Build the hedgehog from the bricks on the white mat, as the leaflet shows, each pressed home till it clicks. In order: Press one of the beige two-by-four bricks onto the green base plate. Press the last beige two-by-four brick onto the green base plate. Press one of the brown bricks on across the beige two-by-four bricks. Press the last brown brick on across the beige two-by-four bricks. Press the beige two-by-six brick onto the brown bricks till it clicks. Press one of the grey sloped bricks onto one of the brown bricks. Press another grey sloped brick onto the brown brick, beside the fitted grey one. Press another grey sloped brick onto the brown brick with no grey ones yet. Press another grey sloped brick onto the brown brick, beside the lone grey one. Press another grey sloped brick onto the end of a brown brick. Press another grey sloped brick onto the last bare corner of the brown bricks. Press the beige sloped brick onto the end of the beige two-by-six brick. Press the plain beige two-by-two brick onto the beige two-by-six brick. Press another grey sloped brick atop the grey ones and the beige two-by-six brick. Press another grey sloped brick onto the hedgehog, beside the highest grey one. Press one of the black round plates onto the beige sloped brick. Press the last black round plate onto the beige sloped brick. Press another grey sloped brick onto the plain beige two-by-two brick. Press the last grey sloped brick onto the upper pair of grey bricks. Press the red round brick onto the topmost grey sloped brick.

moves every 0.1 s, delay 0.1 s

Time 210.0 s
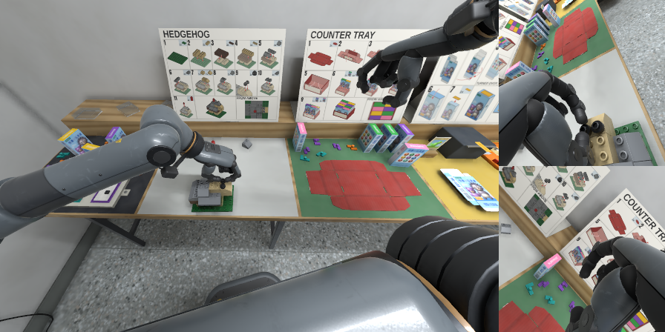C551 R571547340501600500474500597023t517519608i526574609m506544574r487540566e623539249 L484601319499600497403499476003t517470608i525445609m506455563r486457557e387565266 E486551

hold
L498501500
L498501499
L499501499
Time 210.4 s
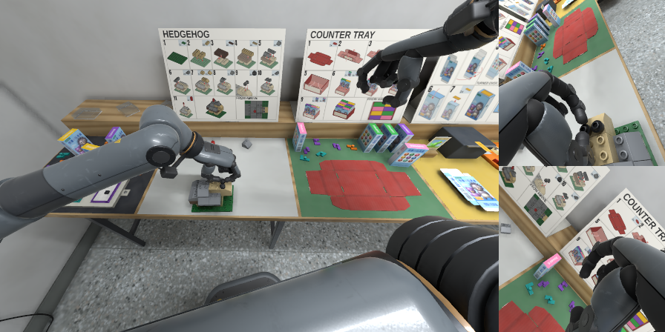C551 R571547340500600500474500597023t517519608i526574609m506544574r487540566e623539249 L483601318499600497403499476003t517470608i525445609m506455563r486457557e386565265 E486551

L501501499
hold
L501501500
L500502500
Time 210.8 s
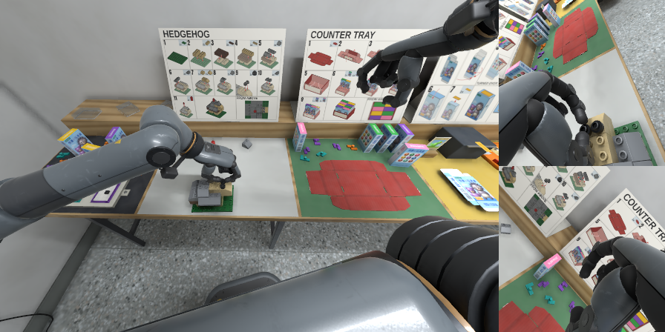C551 R571547340501600500474500597023t517519608i526574609m506544574r487540566e623539249 L483601318499600497403499475003t517470608i525445609m506455563r486457557e387565265 E486551

L500505500
L500507500
hold
hold
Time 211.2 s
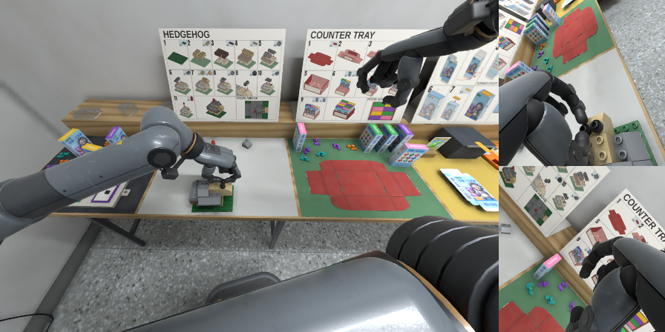C551 R571547340501600500474500597023t517519608i526574609m506544574r487540566e623539249 L483602319499600498403499475003t517470608i525445609m506455563r486457557e387566266 E486551

hold
L500503500t502492497i500506497
L500501500t500499500i500501500
Lt500501500i500499500
L500501500t500502500i500498500
Lt500503500i500497500
